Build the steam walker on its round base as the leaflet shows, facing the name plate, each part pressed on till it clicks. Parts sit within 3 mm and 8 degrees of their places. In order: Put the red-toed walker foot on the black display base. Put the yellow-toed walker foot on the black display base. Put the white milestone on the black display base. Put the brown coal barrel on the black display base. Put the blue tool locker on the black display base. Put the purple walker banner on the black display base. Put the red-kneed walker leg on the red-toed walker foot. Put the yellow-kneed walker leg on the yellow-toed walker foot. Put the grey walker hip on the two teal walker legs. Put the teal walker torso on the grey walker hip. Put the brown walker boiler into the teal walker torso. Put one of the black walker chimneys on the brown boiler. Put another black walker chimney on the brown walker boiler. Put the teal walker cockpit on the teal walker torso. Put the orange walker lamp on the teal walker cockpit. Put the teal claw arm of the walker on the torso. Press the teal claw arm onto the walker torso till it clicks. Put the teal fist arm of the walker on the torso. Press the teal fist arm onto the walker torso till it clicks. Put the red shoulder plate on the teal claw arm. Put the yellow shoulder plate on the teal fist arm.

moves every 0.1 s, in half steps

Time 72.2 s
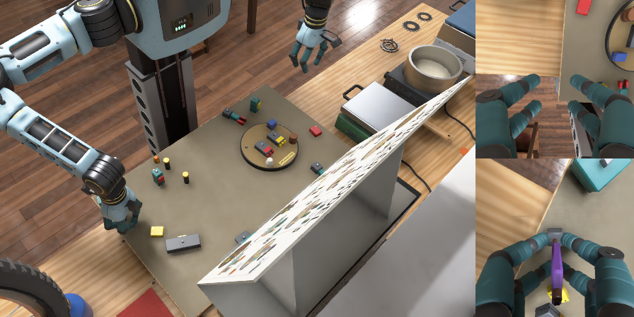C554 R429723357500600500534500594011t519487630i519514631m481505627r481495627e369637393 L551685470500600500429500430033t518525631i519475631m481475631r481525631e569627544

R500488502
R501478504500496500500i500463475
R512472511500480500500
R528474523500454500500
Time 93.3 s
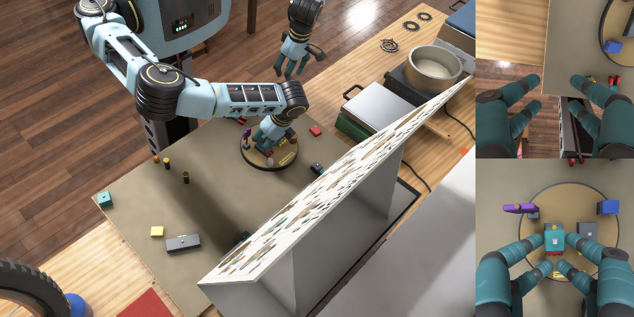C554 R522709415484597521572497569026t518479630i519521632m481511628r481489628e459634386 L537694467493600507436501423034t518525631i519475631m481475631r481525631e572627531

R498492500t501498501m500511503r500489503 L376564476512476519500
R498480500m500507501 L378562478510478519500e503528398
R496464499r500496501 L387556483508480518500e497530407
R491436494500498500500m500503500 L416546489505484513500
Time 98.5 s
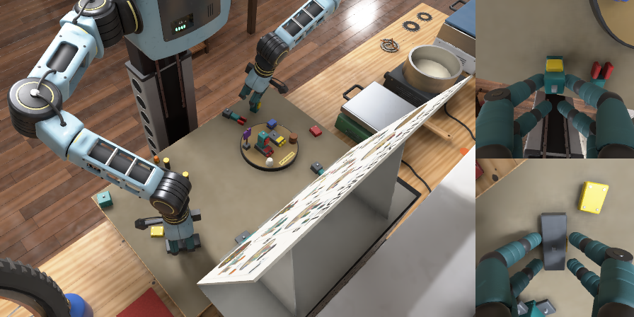C554 R466718343500600500478500598031t519477631i519524632m481523631r481476631e402635374 L511715462478597513448500415017t518516631i519483631m481492628r481509628e572638508

Lt500475486i500537476m500527481r500473481
L500494502t500474486i500539475m500525483r500475483
L500484500
L504470493500502500500t500475487
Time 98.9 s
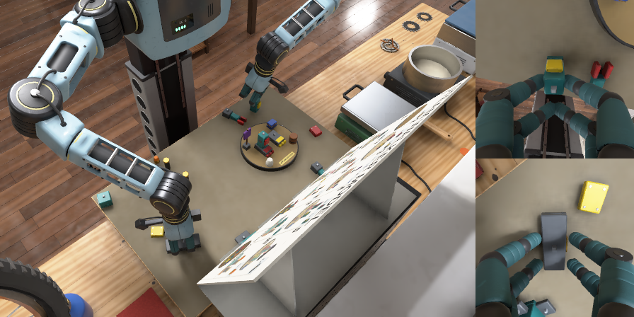C554 R466718343500600500478500598031t519477631i519524632m481523631r481476631e402635374 L511715462478597513448500415015t518515630i519484631m481495626r481505626e572637508

L516458465500508500500
L532452431500516500500
L545448402500522500500e487472440
L550448386500526500500
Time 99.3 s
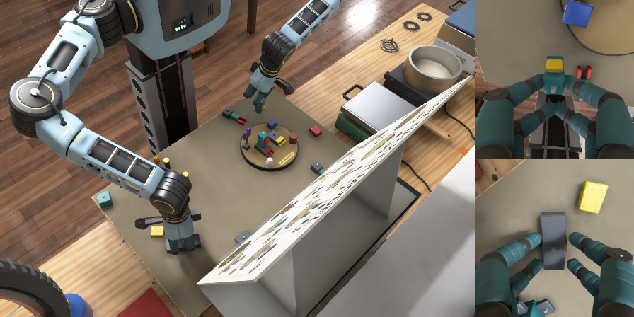C554 R466718343500600500478500598031t519477631i519524632m481523631r481476631e402634374 L515707453479597515442500418015t518515630i519484631m481495626r481505626e571634503

L552460380500526500500
L550474386498526500500
L538490412498520500500
L527500445498514500500
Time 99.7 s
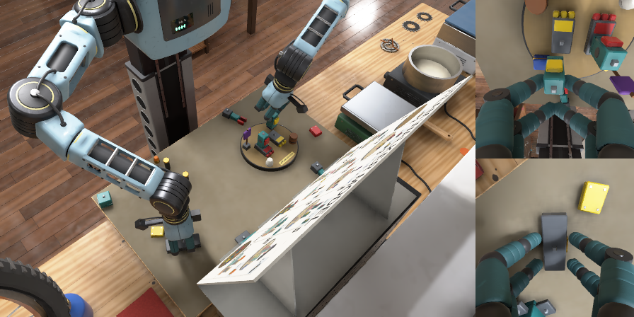C554 R466718343500600500478500598031t519477631i519524632m481523631r481476631e402634374 L523702434481596518431500428015t518515630i519484631m481495626r481505626e567632491

L514504473
hold
hold
hold
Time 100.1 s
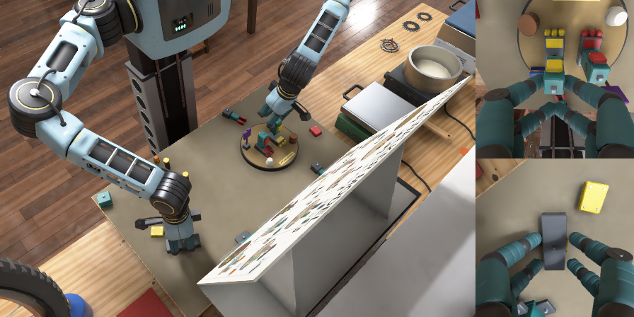C554 R466718343500600500478500598031t519477631i519524632m481523631r481476631e402634374 L525703430482597519429500430015t518515630i519484631m481495626r481505626e566633489

hold
Rt500493500i500506499m500507500r500493500 L500508502501500496500
L500514502501500494500
Ri500505500 L500518502503500495500
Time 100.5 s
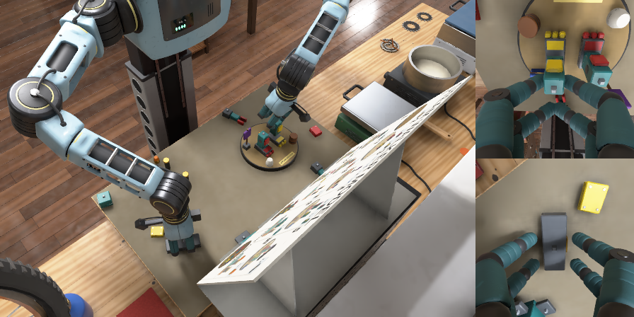C554 R466718343500600500478500598041t519471631i519529631m481529631r481471631e402634374 L525704430484597519429502430015t518515630i519484631m481495626r481505626e565633488

Rr500498500 L500514502
Ri500501500 L500512502
L500510502
L499512504
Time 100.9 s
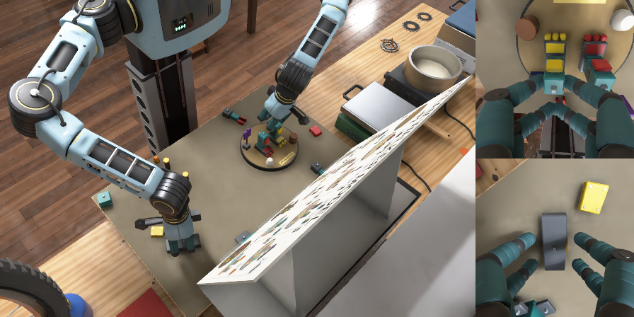C554 R466718343500600500478500598044t519470631i519530631m481530631r481470631e402634374 L525706430484597520429503430015t518515630i519484631m481495626r481505626e565634487

L501512504
L501514504
L502516502
L501520504
